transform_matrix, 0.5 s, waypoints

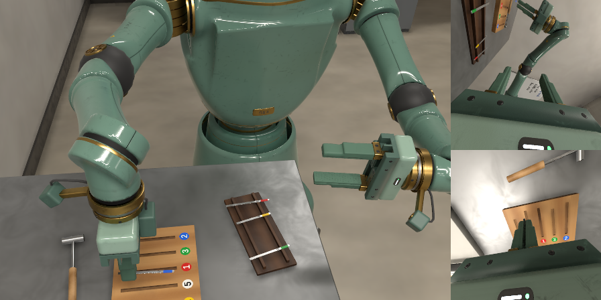R 730 -365 862, 6 -3 -100, -99 8 -6, 3. L 655 -50 940, -24 -97 4, 20 0 98, 60. Camera 1156 -315 1417, -76 16 -63, 21 98 0
right matrix: -0.084 -0.995 0.056 0.730 -0.996 0.083 -0.026 -0.365 0.022 -0.058 -0.998 0.862; gripper: 0.003
left matrix: 0.951 0.199 -0.235 0.655 -0.239 -0.003 -0.971 -0.050 -0.194 0.980 0.044 0.940; gripper: 0.060

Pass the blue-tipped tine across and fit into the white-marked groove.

right matrix: -0.083 -0.995 0.056 0.730 -0.996 0.082 -0.025 -0.364 0.020 -0.058 -0.998 0.839; gripper: 0.000
left matrix: 0.952 0.196 -0.237 0.655 -0.241 -0.001 -0.970 -0.050 -0.191 0.981 0.046 0.940
